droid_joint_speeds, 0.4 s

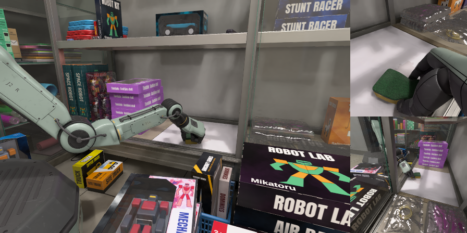R joints -9 30 72 10 -58 37, 795 193 231, 11 54 -84, 95 -29 -7, 23, tips 20 26 149, 20 84 151, 8 52 88, -14 49 78. Torso joints 8. Camera 368 -598 613, 38 88 -29, 92 -40 0

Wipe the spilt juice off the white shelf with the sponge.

[0.07, 0.24, -0.40, 0.08, 0.15, -0.12, 0.93, 0.000, 0.000, 0.000, 0.000, 0.000, 0.000, 0.000, 0.000, 0.000, 0.000, 0.000, 0.000, 0.000]
